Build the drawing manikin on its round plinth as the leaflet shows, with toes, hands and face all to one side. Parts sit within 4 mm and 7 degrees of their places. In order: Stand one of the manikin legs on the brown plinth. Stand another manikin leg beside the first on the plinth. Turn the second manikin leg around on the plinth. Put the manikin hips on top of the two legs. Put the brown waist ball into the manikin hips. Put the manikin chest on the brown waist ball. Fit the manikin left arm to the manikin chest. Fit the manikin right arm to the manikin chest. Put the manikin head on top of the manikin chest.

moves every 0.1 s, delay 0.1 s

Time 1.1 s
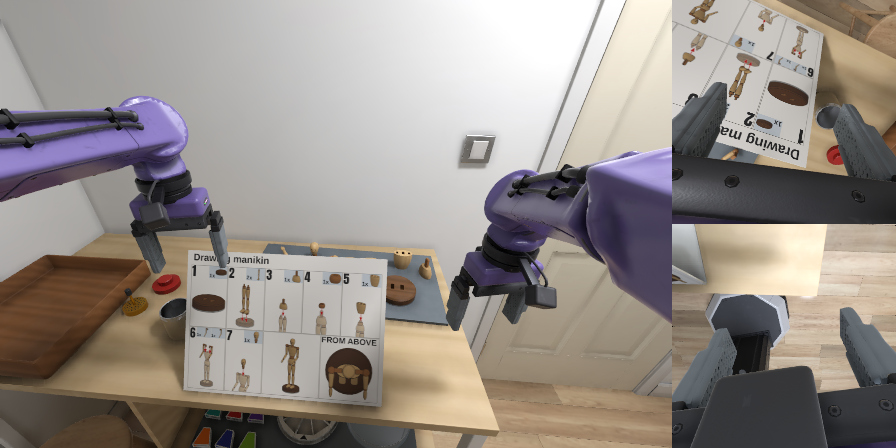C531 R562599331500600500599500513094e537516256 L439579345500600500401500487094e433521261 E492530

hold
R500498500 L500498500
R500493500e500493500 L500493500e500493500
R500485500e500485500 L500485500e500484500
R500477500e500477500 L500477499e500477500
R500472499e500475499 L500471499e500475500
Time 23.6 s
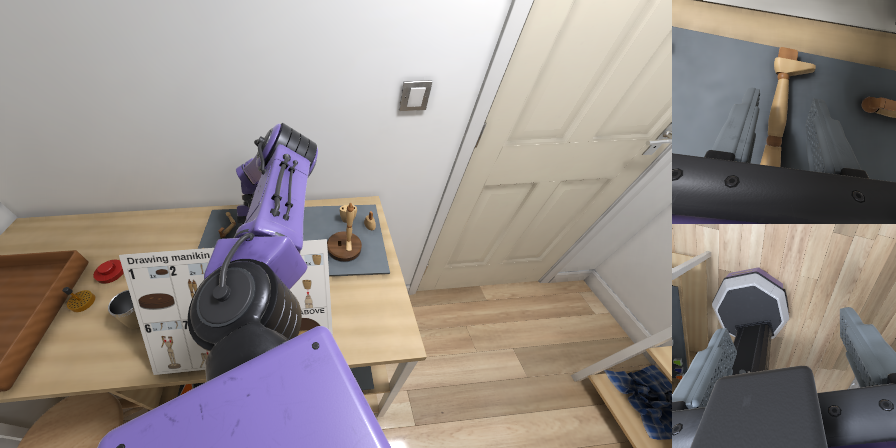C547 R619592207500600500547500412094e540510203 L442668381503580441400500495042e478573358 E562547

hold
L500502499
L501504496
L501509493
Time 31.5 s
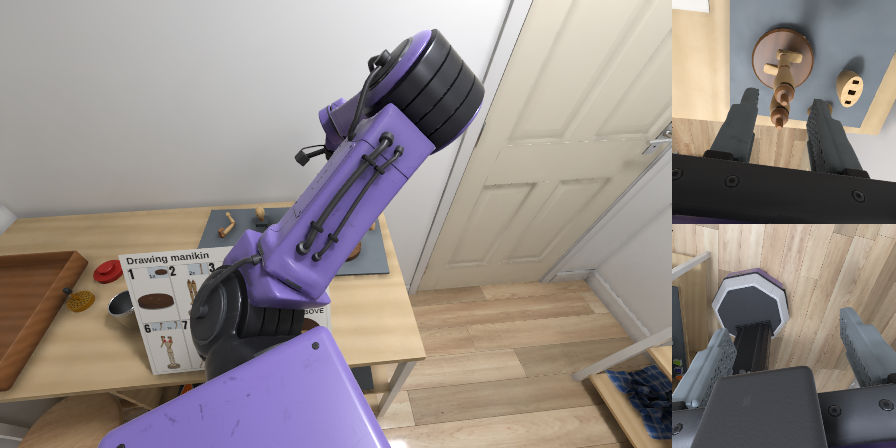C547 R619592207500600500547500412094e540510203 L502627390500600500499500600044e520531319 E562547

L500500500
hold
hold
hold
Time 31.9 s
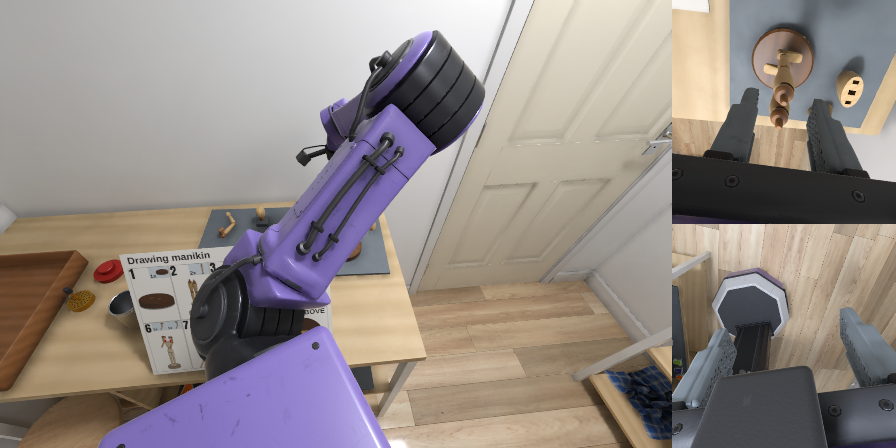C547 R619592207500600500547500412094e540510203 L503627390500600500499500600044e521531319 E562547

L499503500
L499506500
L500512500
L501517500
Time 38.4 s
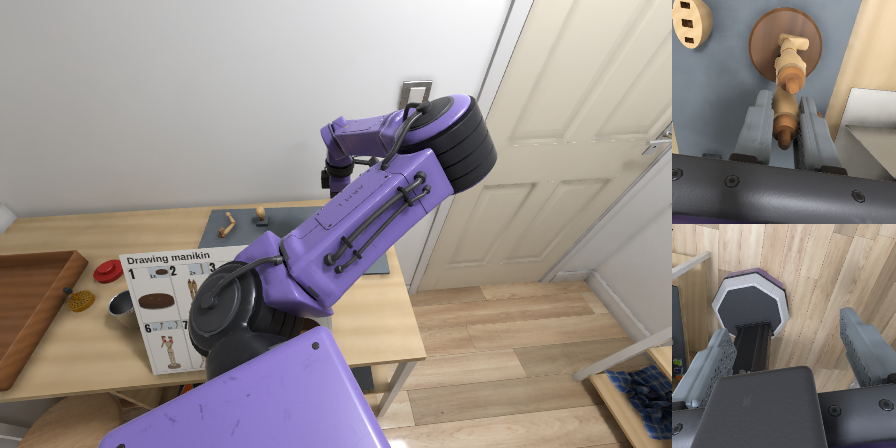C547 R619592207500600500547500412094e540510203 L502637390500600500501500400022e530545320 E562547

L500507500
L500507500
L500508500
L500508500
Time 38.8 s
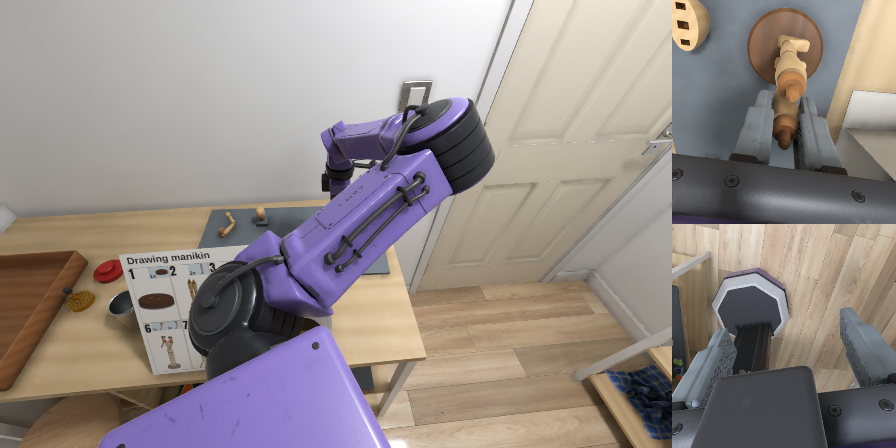C547 R619592207500600500547500412094e540510203 L503640390500600500501500400022e531546321 E562547

L500508500
L500505500
hold
hold
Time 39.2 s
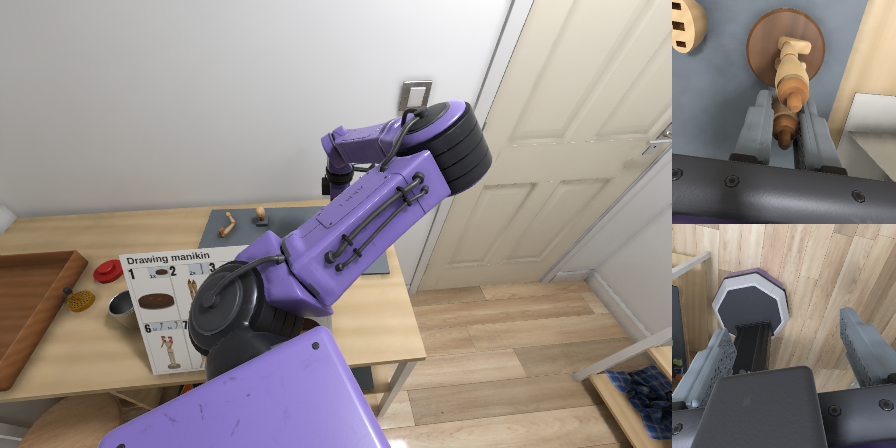C547 R619592207500600500547500412094e540510203 L502642390500600500501500400022e531547322 E562547

L500500499500500500517
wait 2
L500500500
L500499500
L500495500e502501498
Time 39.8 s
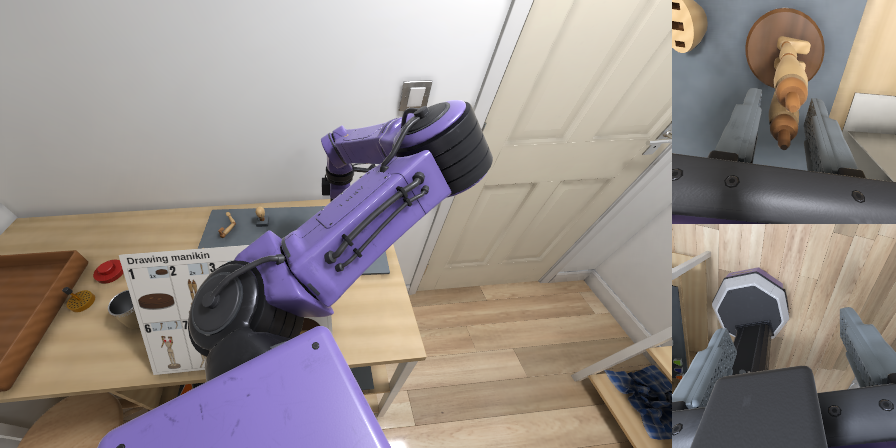C547 R619592207500600500547500412094e540510203 L502643390500600500501500400039e531547322 E562547

L500489500
L500478500
L500468500500499500500
L500463501
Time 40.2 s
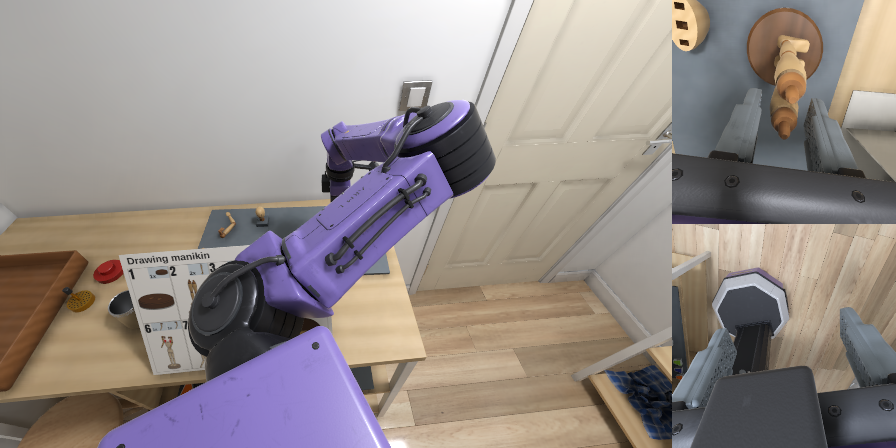C547 R619592207500600500547500412094e540510203 L502639390500600500501500400039e531546320 E562547

L503463503500497500500e497486491
L515468513499491500500e496493499
L528477524498484499500e494500509
L536495532497480499500e494510520
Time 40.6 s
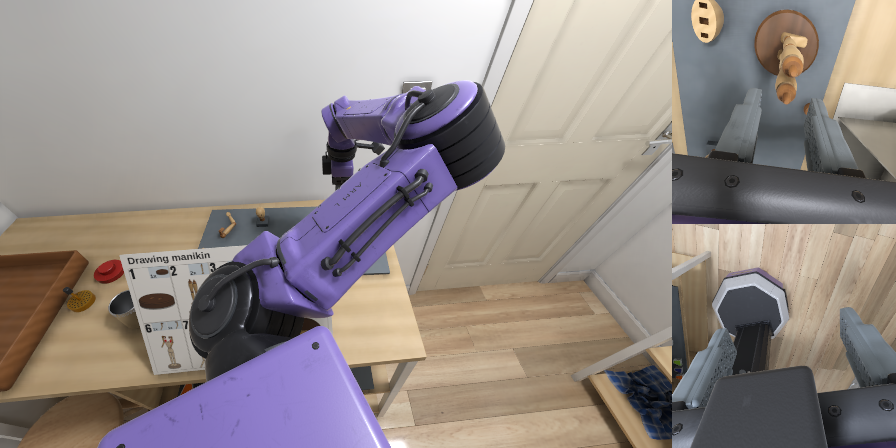C547 R619592207500600500547500412094e540510204 L505625392501600500506500400039e530541318 E562547

L536514534498479500500e496521525
L532533531499482500500e499530526
L527546526501486500500e501536523
L522553521502490500500e501538521
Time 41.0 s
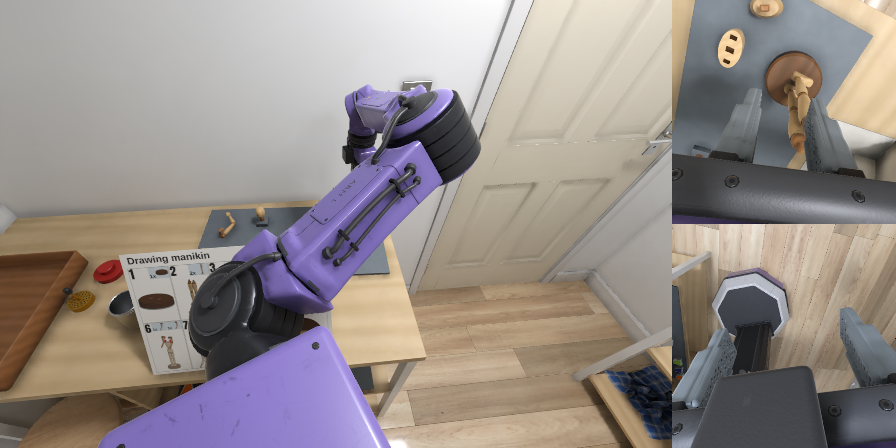C547 R619592207500600500547500412094e540510203 L518628403501600497531497405039e528547326 E562547

L519556518502492501500e500541519
L517556517502494501500e498542517
L515553515502495500500e496541516
L512541512502497500500
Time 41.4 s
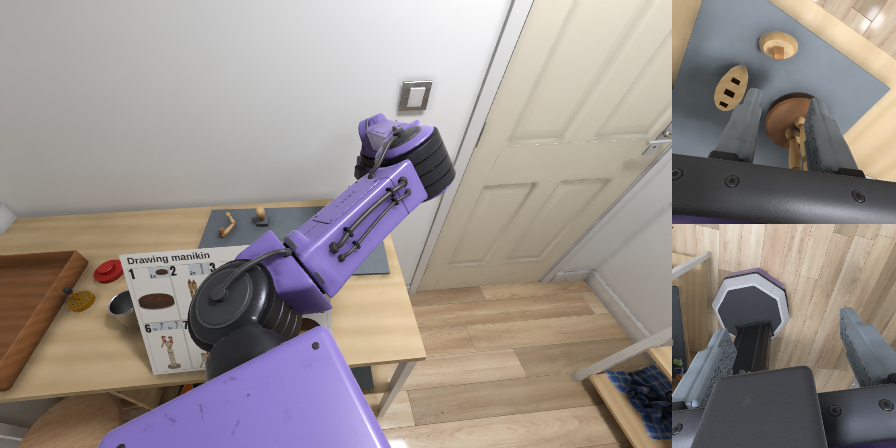C547 R619592207500600500547500412094e540510203 L525648411500600498542498409039e527562334 E562547

L508528508
L504514504
hold
hold
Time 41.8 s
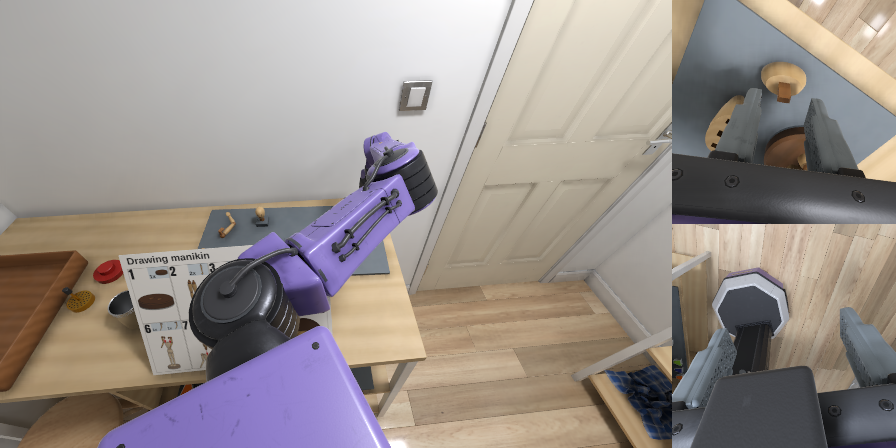C547 R619592207500600500547500412094e540510203 L529660414499600499544500410039e525572337 E562547

hold
hold
L500502500
L500505500
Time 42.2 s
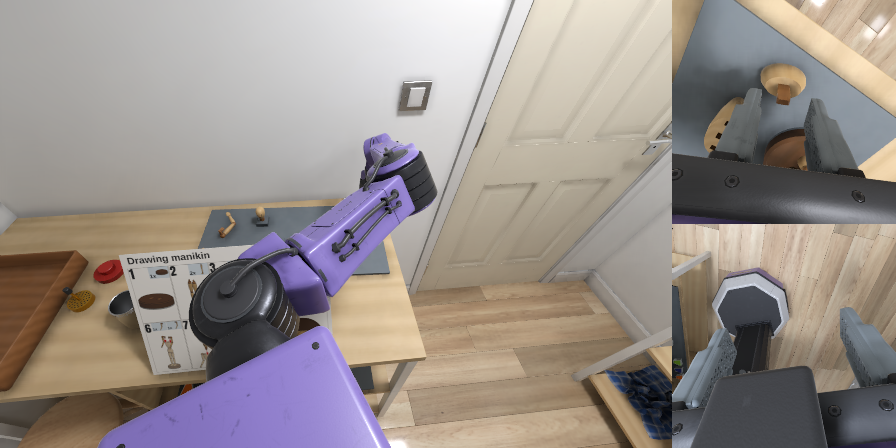C547 R619592207500600500547500412094e540510203 L529660414500600500544500410039e526572337 E562547

L499511500501499500500
L499516500
L500519500
L500518500
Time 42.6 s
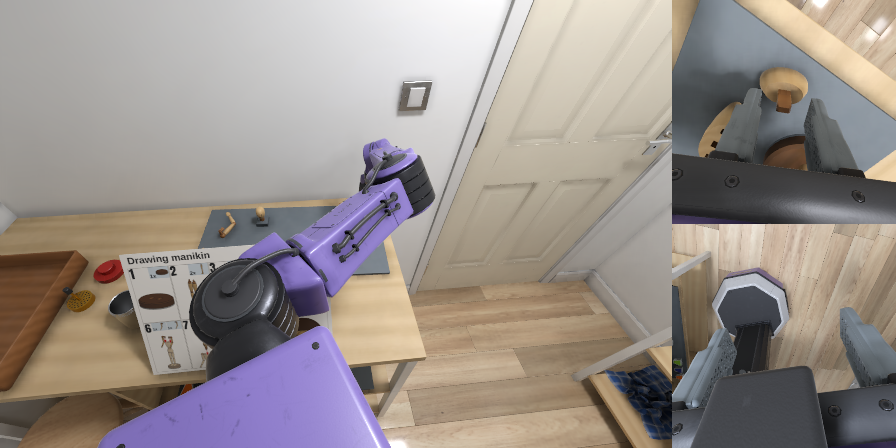C547 R619592207500600500547500412094e540510203 L529665414500600500545500411039e525574338 E562547

L500514501
L500509500
L500504500
hold
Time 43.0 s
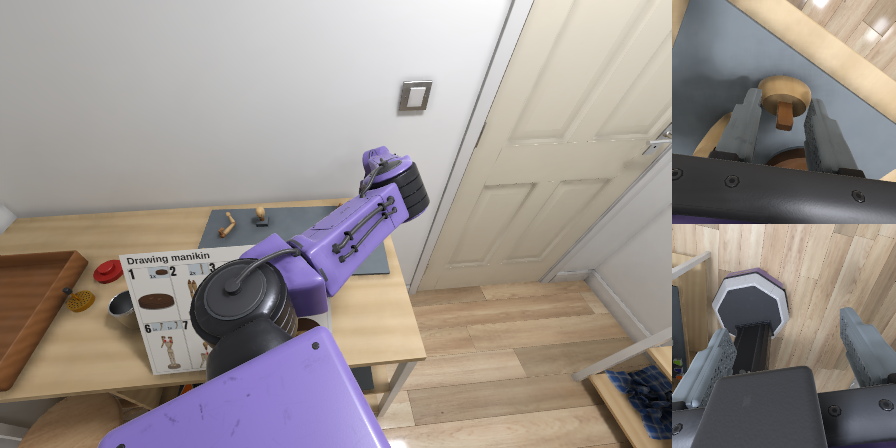C547 R619592207500600500547500412094e540510203 L529670414500600500545500411039e524578339 E562547

hold
L500500500500500499461
hold
L500500500500500500500
hold
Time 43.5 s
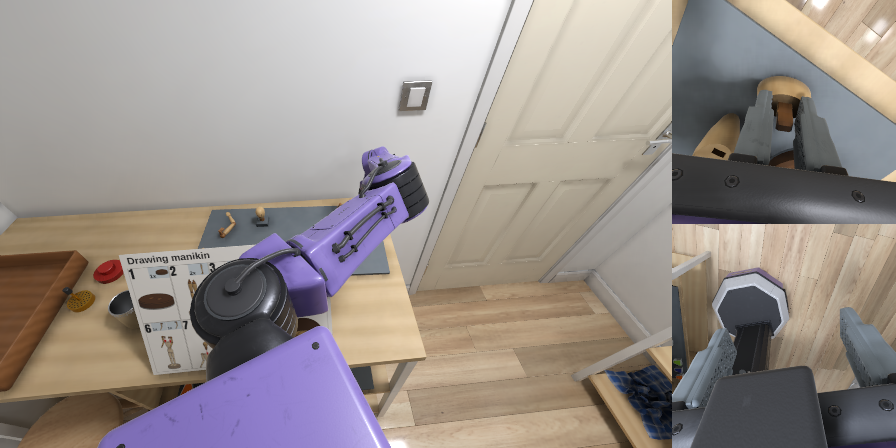C547 R619592207500600500547500412094e540510203 L529670415501600500545500411011e524578339 E562547

hold
hold
L500496500
L500490500500501500500
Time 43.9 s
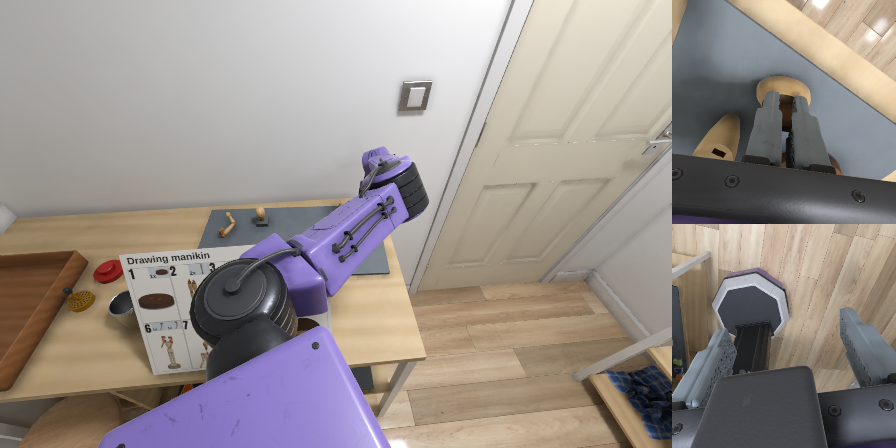C547 R619592207500600500547500412094e540510203 L529670415500600500545500411011e524578339 E562547

L499477499501507501500e507486494
L498465498501515501500e509478490
L496455496502525501500e510469487
L494451495502533501500e508465485
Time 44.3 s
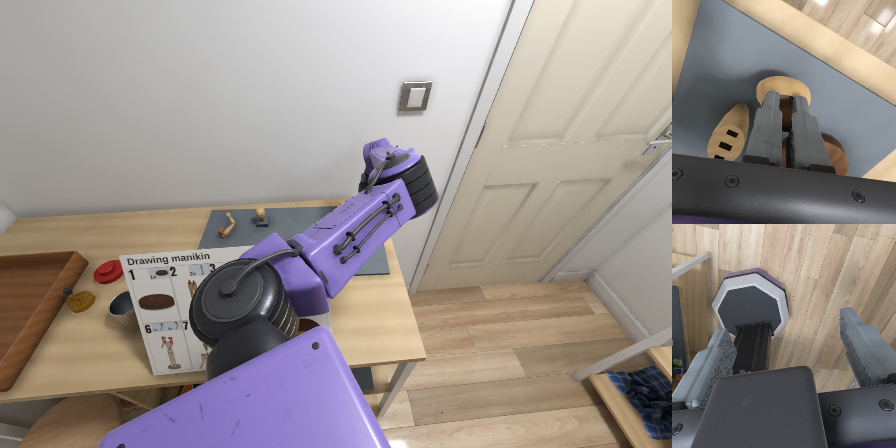C547 R619593207500600500547500412094e540510203 L528661414500600502533502406011e526573337 E562547

L492450494503538501500e507464484
L491453493502540501500e504465484
L490456491502541500500e502467485
L490459490501542500500
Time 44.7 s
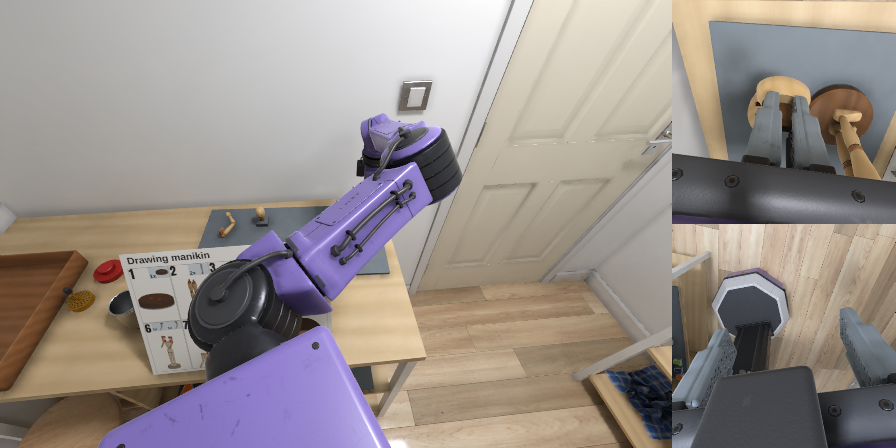C547 R619592207500600500547500412094e540510203 L526642412501600506485506401011e529560331 E562547

L489461488501542501500
L488464487501542501500
L486467485501542501500e497475485
L484470483500542502500
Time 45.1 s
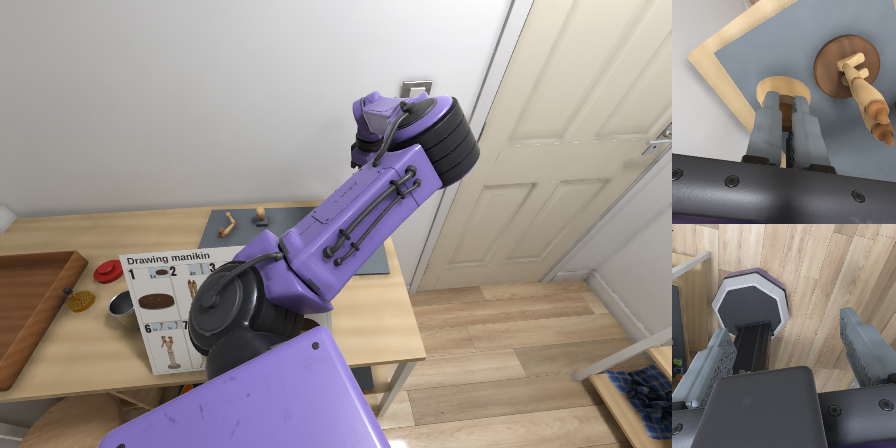C547 R619593207500600500547500412094e540510203 L521628408504600507435508424011e528548325 E562547

L482474479499542503500
L479479476499542504500e497480484
L475487471498539504500e499483483
L474493469497534504500e500487484
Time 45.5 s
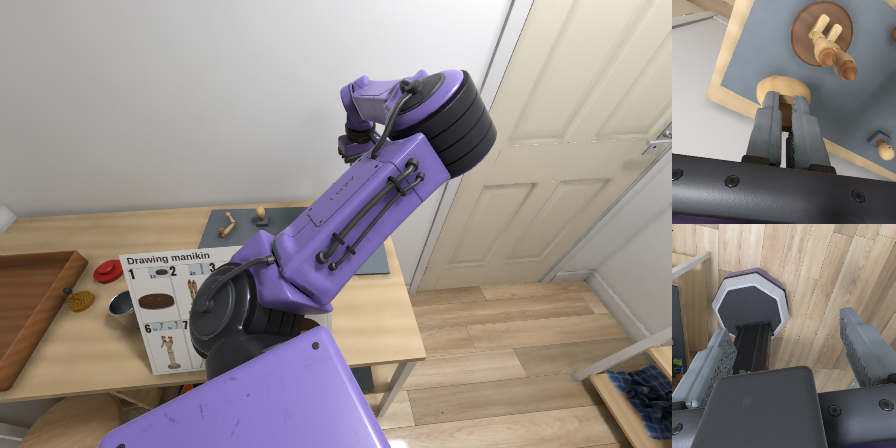C547 R619592207500600500547500412094e540510203 L514618400504600505405505469011e527539319 E562547

L478498473496524503500e500491488
L484501480497514503500
L491502490498506502500
L497502496
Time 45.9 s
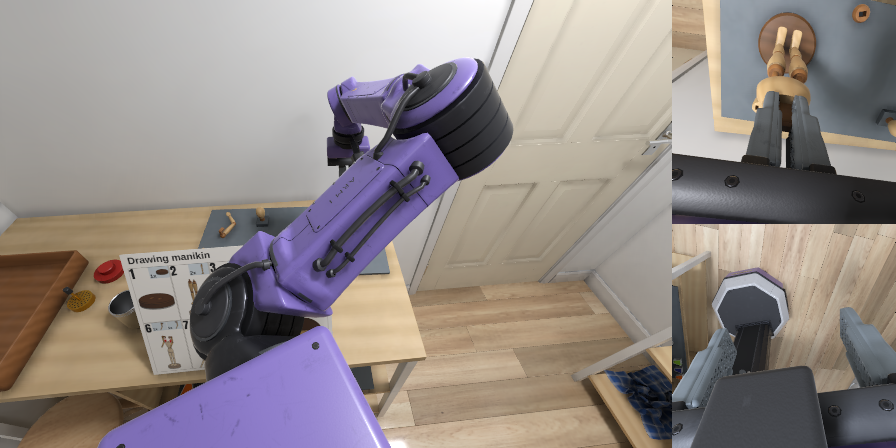C547 R619592207500600500547500412094e540510204 L506618390501600501400501498011e527535314 E562547

hold
hold
hold
L500502499
L500505499499500500500
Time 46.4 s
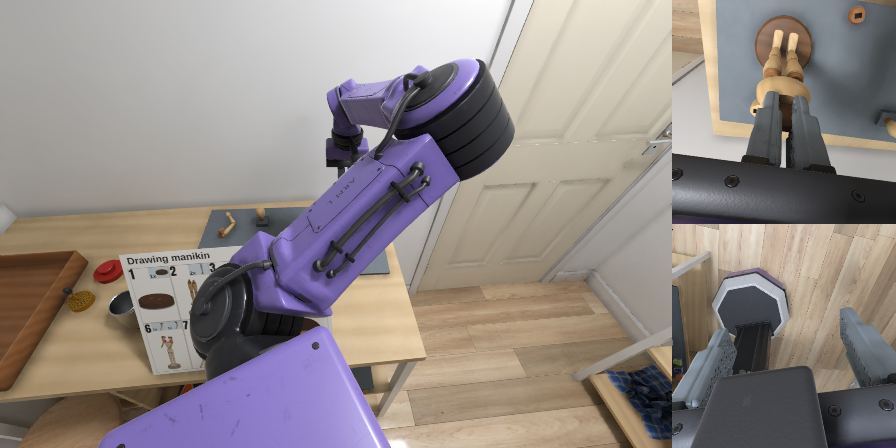C547 R619592207500600500547500412094e540510203 L506618390500600500400500498011e527535314 E562547

L501507500
L500506500
L500506500
L500506500
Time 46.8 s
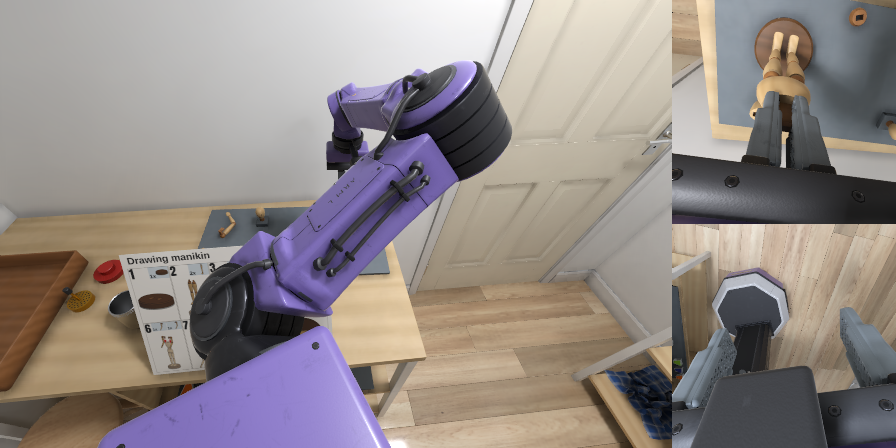C547 R619592207500600500547500412094e540510203 L506620390500600499400500498011e527536314 E562547

L500507500
L500508500
L500508500
L500508500
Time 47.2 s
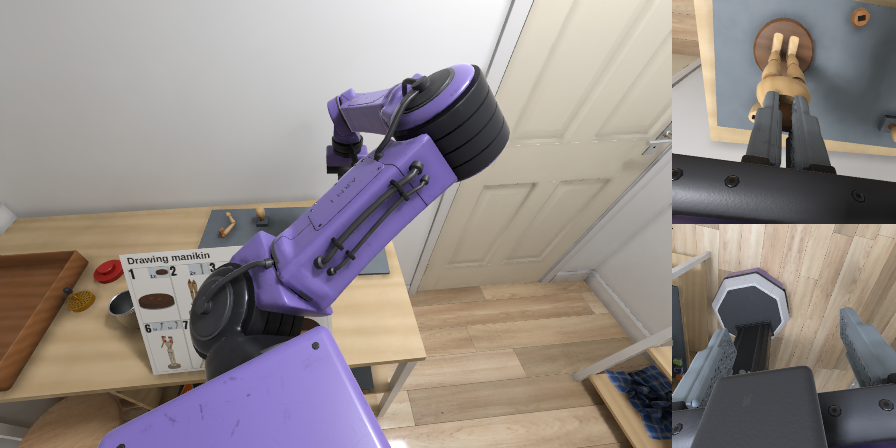C547 R619592207500600500547500412094e540510203 L506623390500600499400500498011e528537315 E562547

hold
L500502499
hold
hold
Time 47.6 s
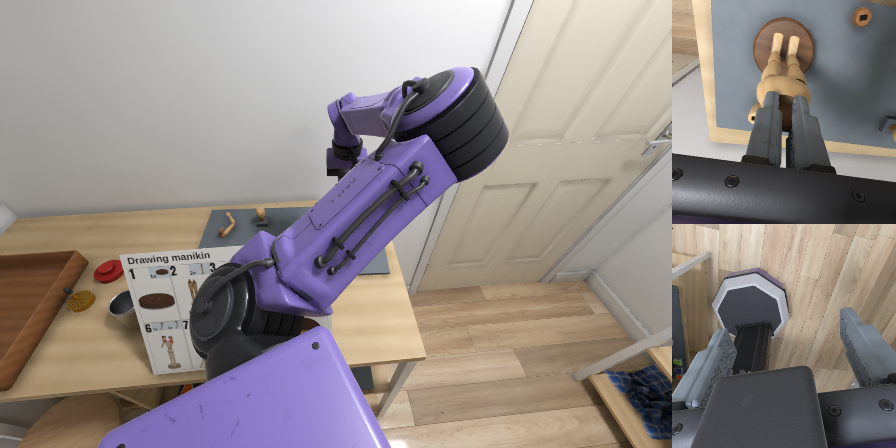C547 R619592207500600500547500412094e540510204 L506624390500600500400500498011e528537316 E562547

hold
L500502500500500500517
hold
hold
hold
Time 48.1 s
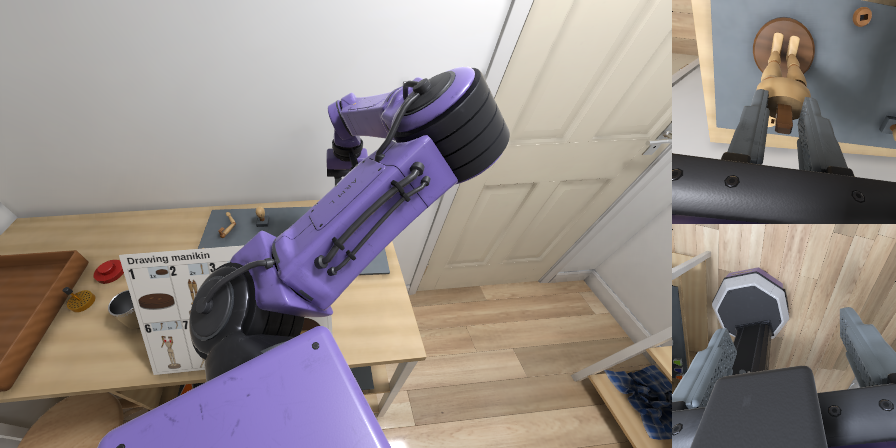C547 R619592207500600500547500412094e540510203 L506625390500600500400500499028e528537316 E562547

L500498500
L500493500
L500484500
L500474500e498492493
L496469498498503501500
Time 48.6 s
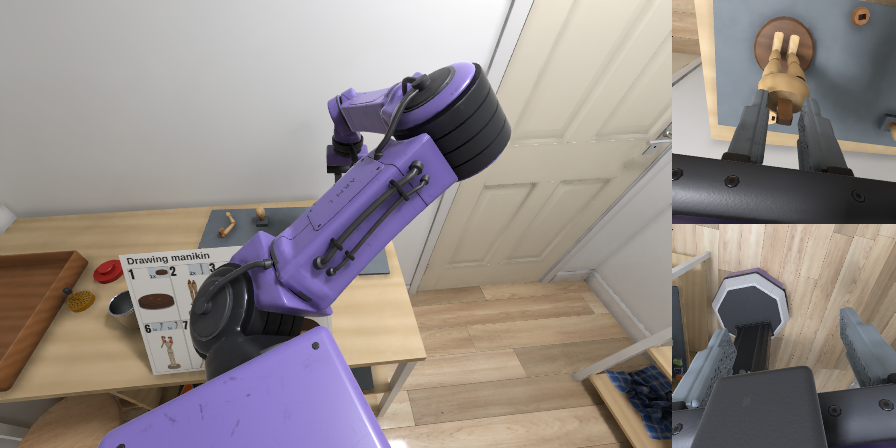C547 R619592207500600500547500412094e540510203 L506621390500600500400500498028e527536315 E562547

L491469494495510502500
L481475489491519504503
L469485483488527505500e492493504
L461500479488532506503
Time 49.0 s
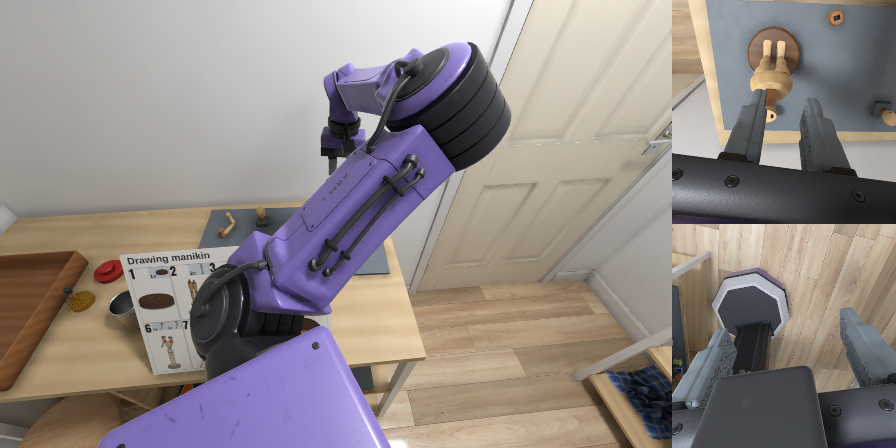C547 R619593207500600500547500412094e540510204 L502611387496600493401497515031e525532313 E562547

L459515478490535504500
L463529479493536502505
L468539481496534498500e501506506
L475547483499531496504e500508509
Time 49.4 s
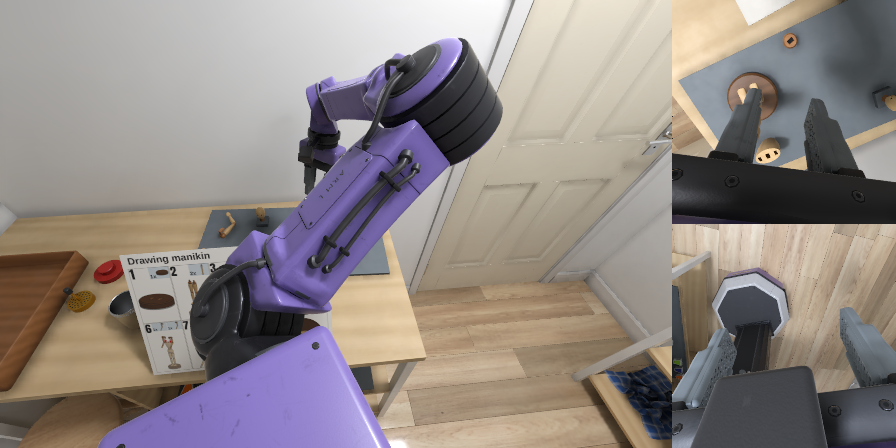C547 R619593207500600500547500412094e540510203 L487617379487598485418498557039e524531315 E562547

L480552486501528494500e497507513
L485555488502526494504e493506518
L489556490503524493500e489507523
L492557491504522493500e485508527
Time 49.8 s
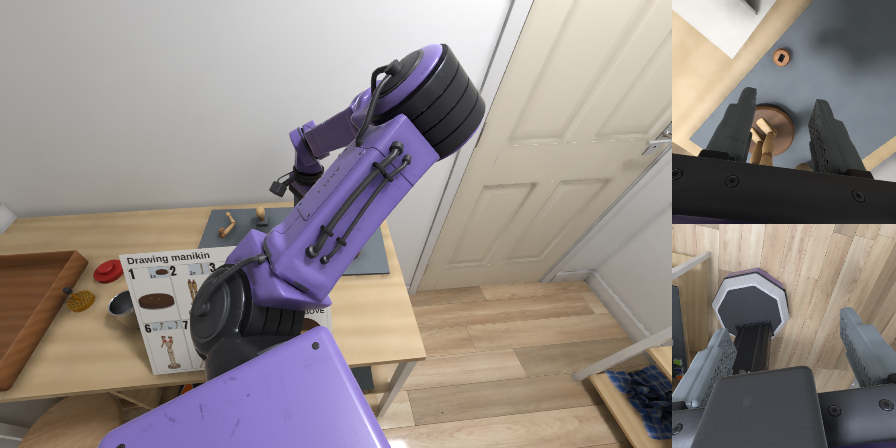C547 R619592207500600500547500412094e540510203 L480637374490599490444503583047e522534320 E562547

L494557492504520493500e480510531
L496556492504518494500e477512533
L497554492504516494500e475514533
L499546494504513496503
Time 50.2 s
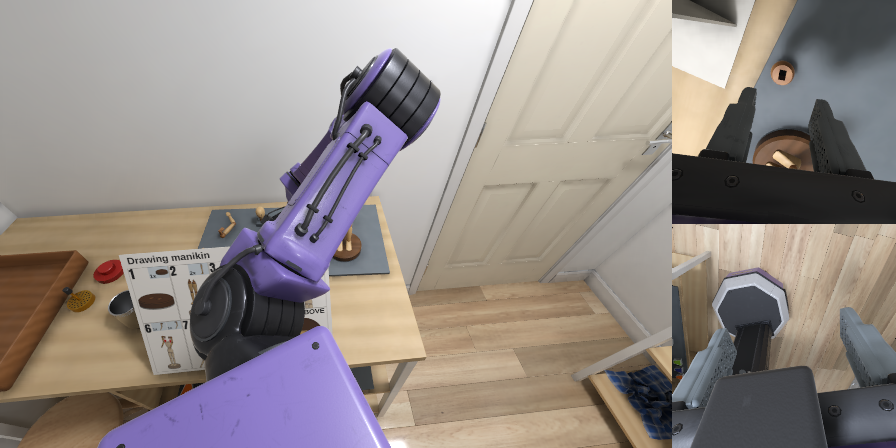C547 R619592207500600500547500412094e540510203 L478658371497600496467503594047e515538332 E562547

L500533496503509498500
L500519498502506499500
hold
hold
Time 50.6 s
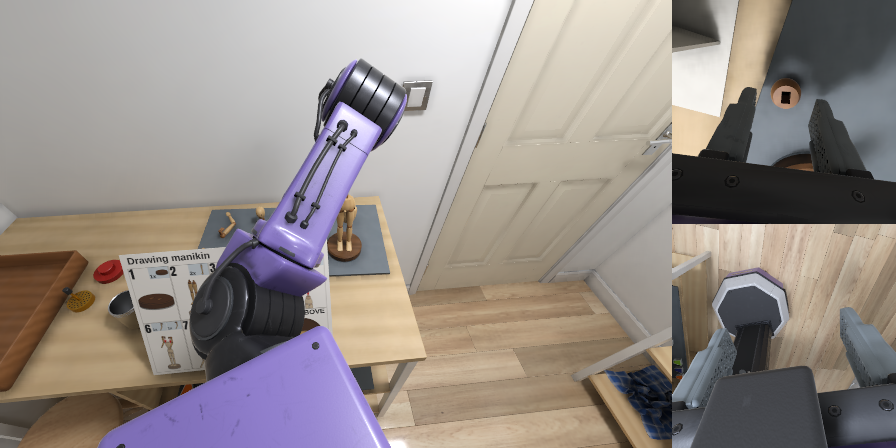C547 R619592207500600500547500412094e540510203 L477670369500600499479501598047e509543340 E562547

hold
hold
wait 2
L500501500501498500500
L500501500501496500500
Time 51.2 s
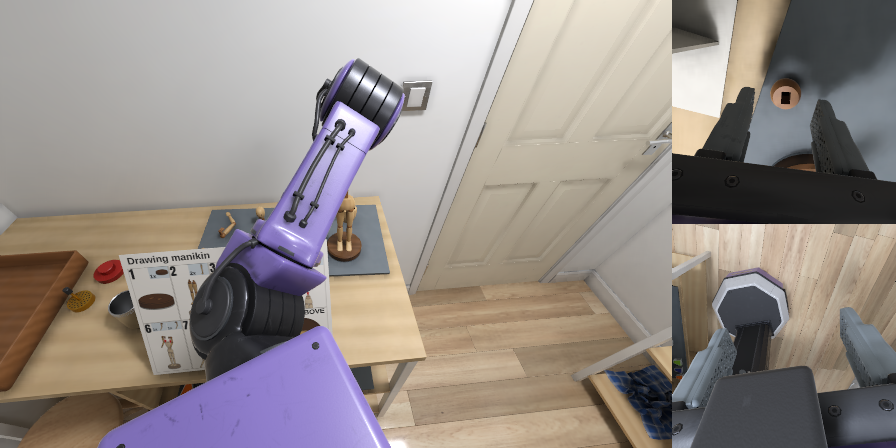C547 R619592207500600500547500412094e540510203 L477670370500600500479500598050e508543340 E562547

L499503500500493500500
L499505501500492500500
L499508501500492500500
L499511501500494500500
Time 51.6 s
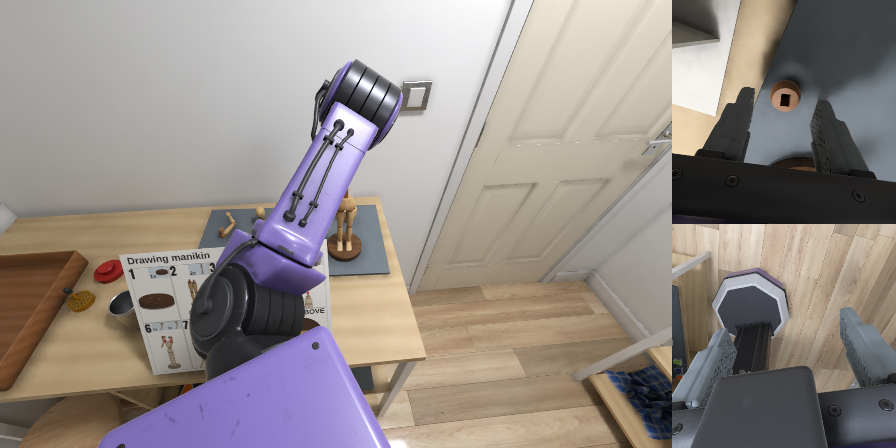C547 R619592207500600500547500412094e540510203 L477671370500600500471500596050e507543341 E562547

L500514500
L500515500
L500511500
L500507500
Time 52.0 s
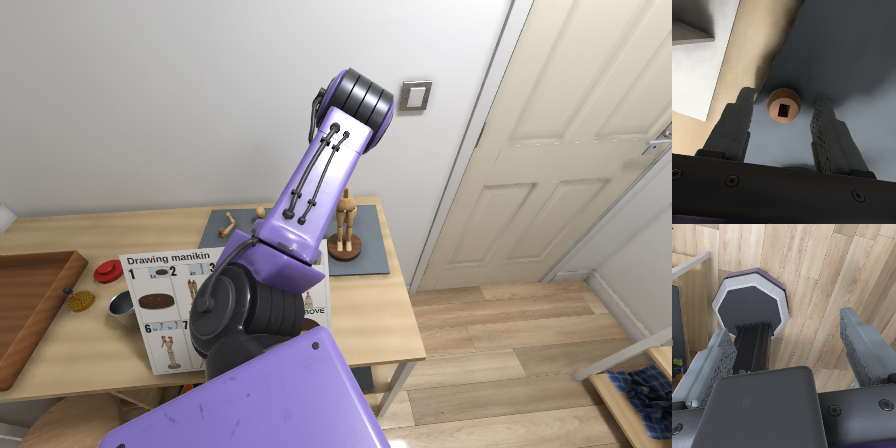C547 R619592207500600500547500412094e540510203 L477676370500600500466500594050e506547344 E562547

hold
hold
L500500500
L500500500500499500460
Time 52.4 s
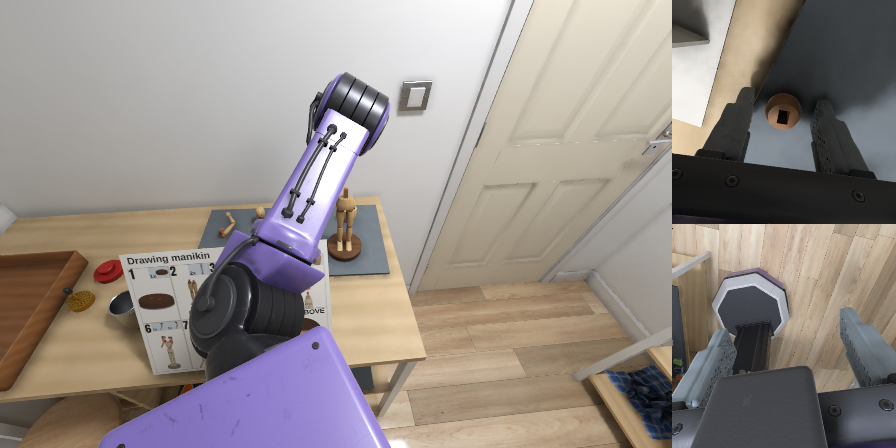C547 R619592207500600500547500412094e540510203 L477678370500600500466500594050e505548345 E562547

L500501500500499500460
L500500500500500500460
hold
L500500500
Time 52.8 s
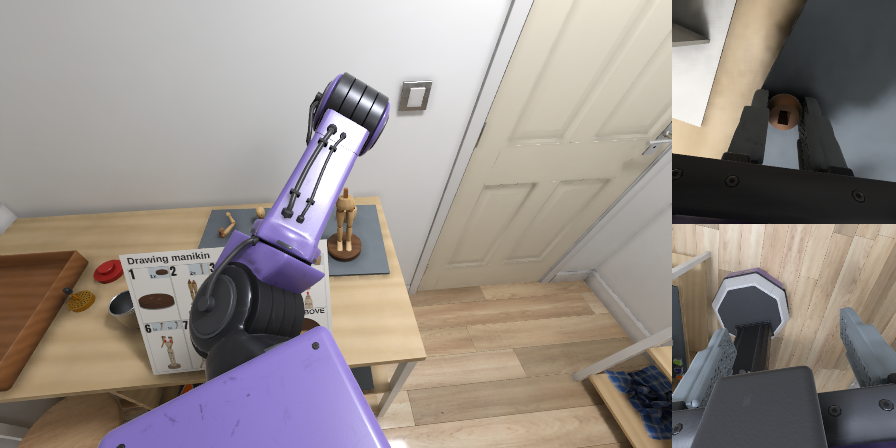C547 R619592207500600500547500412094e540510203 L477678370500600500466500594028e505548345 E562547

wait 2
L500496500
L500490500e505494494
L501476499497503499500e510487488
L502462499494506497500e513481482
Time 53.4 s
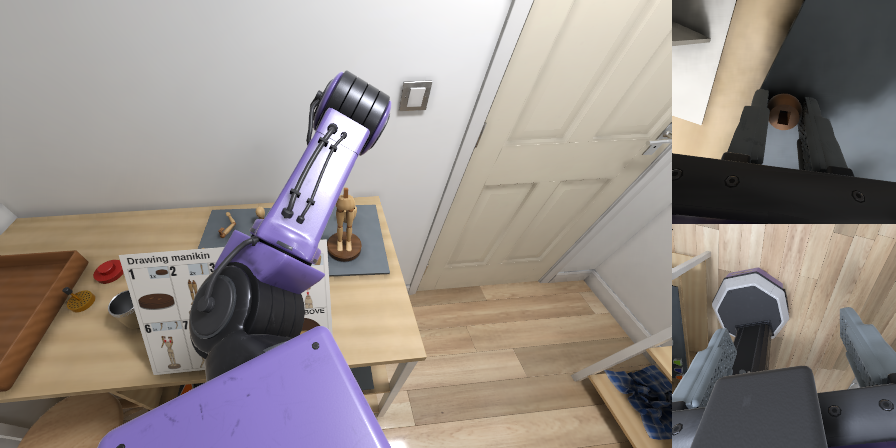C547 R619592207500600500547500412094e540510203 L477677370500600500466500594028e506547344 E562547

L503450501491510496500e512477479
L504444502489513496500e509477478
L506441506489515497500e507477478
L509442509492515498500e505478477
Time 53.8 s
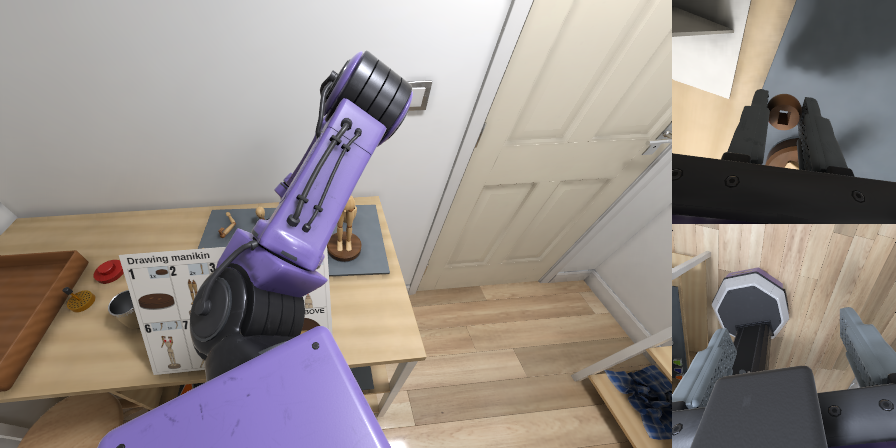C547 R619592207500600500547500412094e540510203 L478660371504599491477510597028e510539337 E562547

L513443511496512500500e507478474
L516443511500508501500e510479469
L520444512503504503500e513481466
L524446513505501503500e513484466
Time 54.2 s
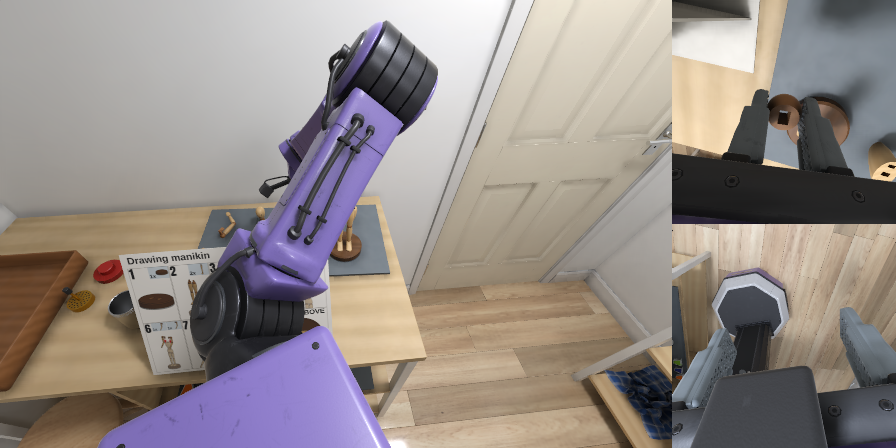C547 R619592207500600500547500412094e540510203 L483638374503599484493516598028e513530326 E562547

L529451516506501503500e512488469
L534457521507501502500e510493475
L539468526507502501500e508498485
L540479529507503499500e505502494
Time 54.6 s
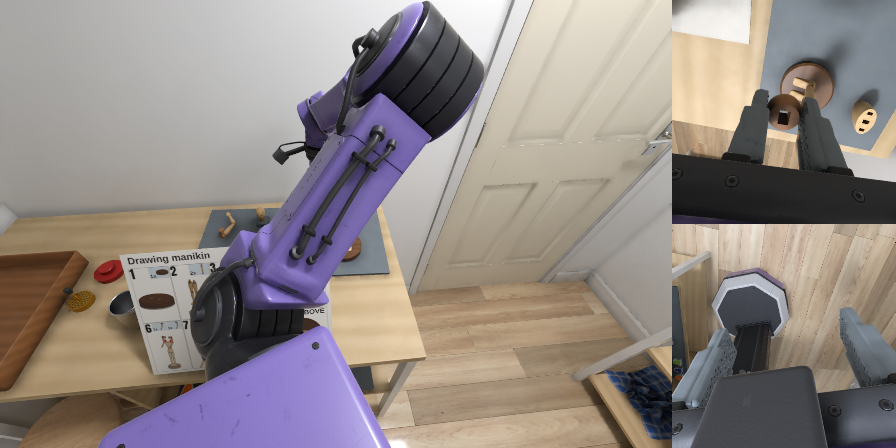C547 R619593207500600500547500412094e540510204 L493619380498600492494508599028e517525315 E562547

L533490524505504498500e503503501
L522497518504503498500e502503503
L511500509e501502502
Le500501501
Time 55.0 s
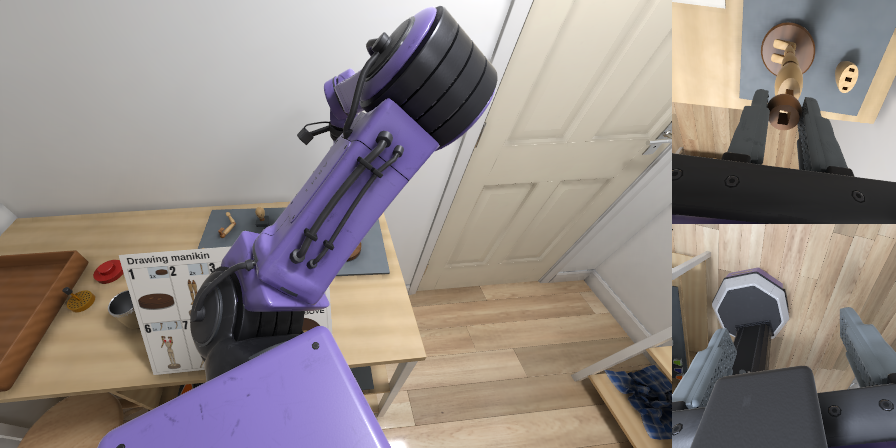C547 R619592207500600500547500412094e540510203 L505614389499600499498501600028e519526313 E562547

hold
L500499500
hold
L500500500500500499500
